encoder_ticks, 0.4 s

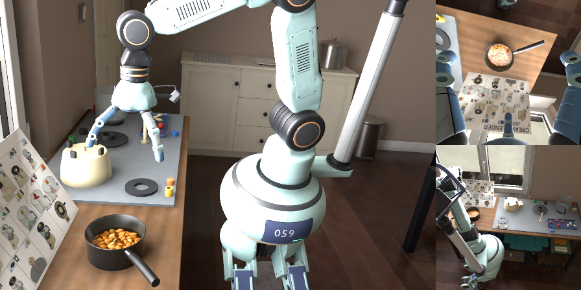R joints 81 11 102 12 65 -59, 82 -438 333, 2 0 -100, 89 -46 2, 142, tips 0 -95 139, 82 48 139, -82 48 139. Torso joints 206. Base. Camera 912 -442 694, -90 21 -39, 20 98 9
2968,2177,3213,2187,2786,1380,142,0,-95,139,82,48,139,-82,48,139,206,0,0,2048

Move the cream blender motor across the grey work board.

3089,2198,3213,2180,2784,1463,142,0,-94,138,82,48,138,-82,48,138,206,0,0,2048
